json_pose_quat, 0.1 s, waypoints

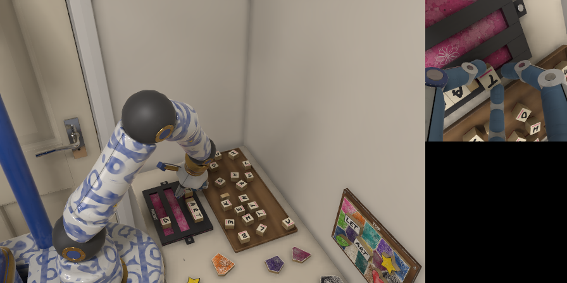R 343 265 57, -11 43 -90, 76 62 20, 23, tips 0 -22 146, 13 8 144, -18 12 146. Camera 203 -620 934, 19 76 -62, 97 -25 -1
{"arm": {"position": [0.343, 0.265, 0.057], "rotation": [0.142, -0.398, -0.889, -0.178], "gripper": 0.023, "thumb": [0.000, -0.022, 0.146], "index": [0.013, 0.008, 0.144], "middle": [-0.018, 0.012, 0.146]}}

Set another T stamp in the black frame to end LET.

{"arm": {"position": [0.343, 0.265, 0.052], "rotation": [0.142, -0.401, -0.887, -0.178], "gripper": 0.008, "thumb": [0.000, -0.018, 0.144], "index": [0.014, 0.008, 0.145], "middle": [-0.015, 0.008, 0.145]}}
